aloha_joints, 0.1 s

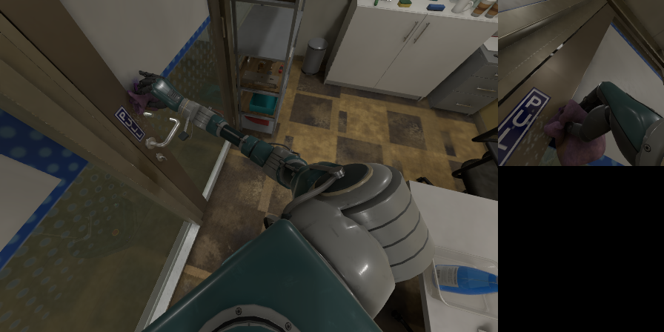R joints 31 19 -28 71 -2 32 37, 707 -47 456, 79 59 -13, 11 8 99, 17, tips 27 15 124, 21 48 125, 3 45 125, -13 47 121, -28 87 110. Torso joints 901. Base. Head -37 62. Camera 103 -45 853, 37 -28 -88, -60 -80 0
[0.539, 0.339, -0.487, 1.246, -0.038, 0.557, 0.644, 0.17, 0.027, 0.015, 0.124, 0.021, 0.048, 0.125, 0.003, 0.045, 0.125, -0.013, 0.047, 0.121, -0.028, 0.087, 0.110, 0.901, 0.000, 0.000, 0.000, -0.644, 1.082]

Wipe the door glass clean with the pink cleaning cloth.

[0.602, 0.329, -0.499, 1.180, -0.039, 0.572, 0.661, 0.01, 0.019, 0.050, 0.114, 0.018, 0.028, 0.115, 0.005, 0.038, 0.120, -0.012, 0.047, 0.122, -0.027, 0.088, 0.110, 0.901, 0.000, 0.000, 0.000, -0.643, 1.082]
